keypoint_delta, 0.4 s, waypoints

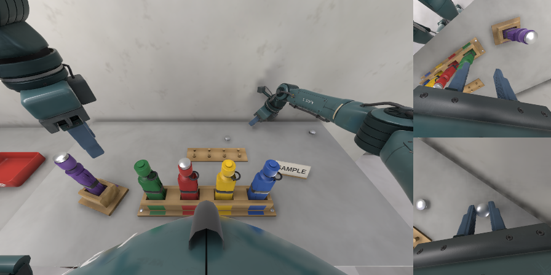R 228 456 565, -32 89 31, 69 -1 72, 26. L -221 207 195, 0 100 -1, -68 1 73, 48. Base. Head 0 45. Camera 498, 0 71 71, 100 0 0

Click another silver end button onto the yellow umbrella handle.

R454385419518508473469508444 L500500500 B500500500
